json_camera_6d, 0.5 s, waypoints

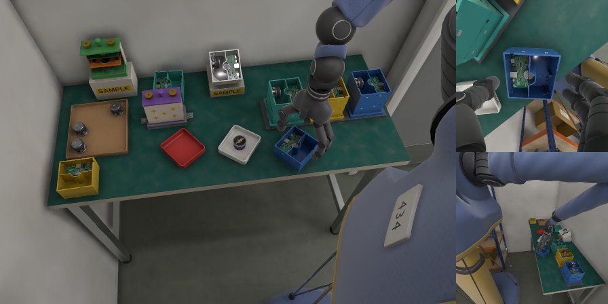R 214 -41 1073, -9 61 79, 74 57 -36, 112, tips 0 -68 177, 15 66 178, -15 66 178. Base. Camera 980, -1 -52 -85
{"arm": {"position": [0.214, -0.041, 1.073], "rotation": [0.669, -0.547, 0.503, 0.738, 0.572, -0.360], "gripper": 0.112, "thumb": [0.000, -0.068, 0.177], "index": [0.015, 0.066, 0.178], "middle": [-0.015, 0.066, 0.178]}, "base": [0.000, 0.000, 0.000]}

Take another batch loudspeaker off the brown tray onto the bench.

{"arm": {"position": [0.214, -0.043, 1.070], "rotation": [0.669, -0.547, 0.503, 0.738, 0.571, -0.361], "gripper": 0.113, "thumb": [0.000, -0.068, 0.177], "index": [0.015, 0.066, 0.178], "middle": [-0.015, 0.066, 0.178]}, "base": [0.000, 0.000, 0.000]}
